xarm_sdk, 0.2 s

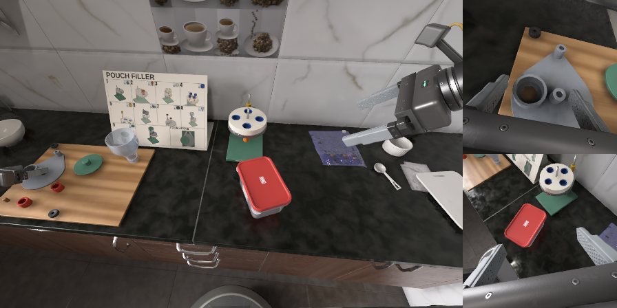R 427 -260 368, 41 49 -77, 83 -55 9, 110. L 565 740 39, 77 -8 -63, -11 -99 0, 94. Base. Camera 129 -1 609, 66 -1 -75, -1 -100 0
right.set_servo_cartesian([427.4, -260.0, 367.8, 173.1, -39.3, 61.0])
right.set_gripper_position(850)
left.set_servo_cartesian([564.7, 740.2, 39.0, -180.0, -50.6, -6.3])
left.set_gripper_position(728)
base.move(0.0, 0.0, 0.0)

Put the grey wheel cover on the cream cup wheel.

right.set_servo_cartesian([427.2, -260.3, 367.7, 173.1, -39.3, 61.0])
left.set_servo_cartesian([564.8, 740.2, 34.7, -179.8, -50.7, -6.3])
